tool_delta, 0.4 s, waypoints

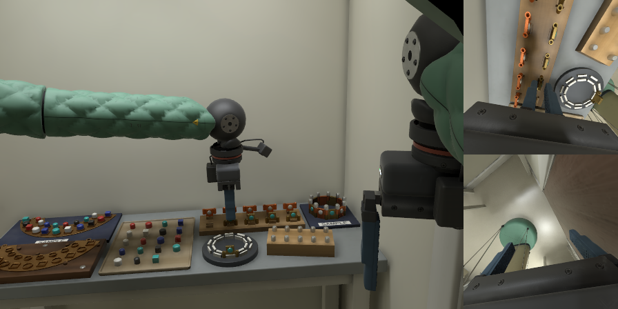R 180 238 332, 0 100 0, 97 0 -26, 110. L -25 390 831, 0 100 0, 4 0 -100, 16. Base. Camera 1256, -2 30 95, 100 6 0

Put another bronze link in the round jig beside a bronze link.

L499500508 B500500500
